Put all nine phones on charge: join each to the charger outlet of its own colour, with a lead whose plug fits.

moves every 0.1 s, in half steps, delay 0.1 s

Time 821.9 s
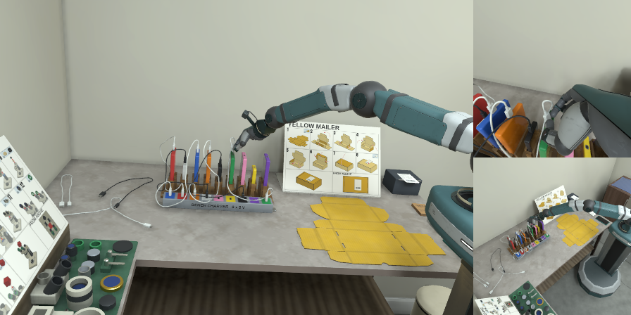C521 R513630603441581494504510599001t518536607i519558608m507545562e596553514

R544496502512496497500i501492496
R546502501512496497500t501509495
R546502501512496497500
R544506500512496497500
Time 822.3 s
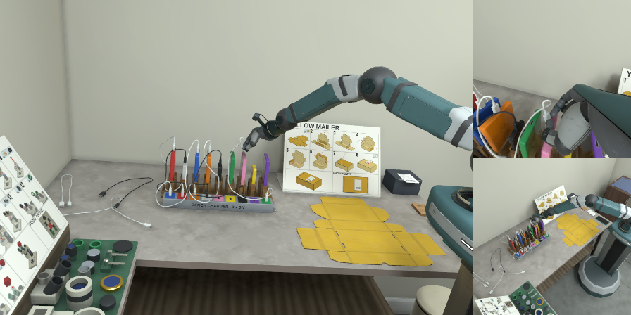C521 R522630604443582499502502600001t518536607i518558608m507545562e600543514

R537514499510498497500
R523528500
R506538500
R498536501
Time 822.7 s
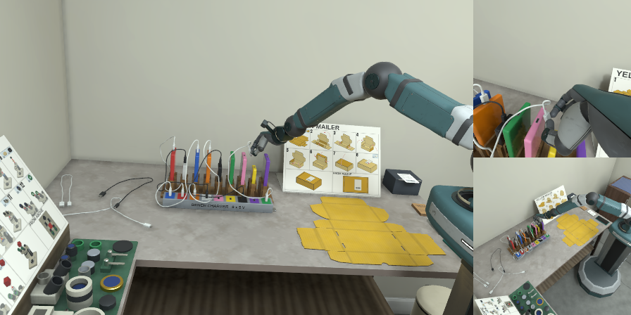C521 R529634604444583503500496600001t518536607i518558608m507545562e602540515

R494524500502498499500
R491514498
R489504499
R489500499
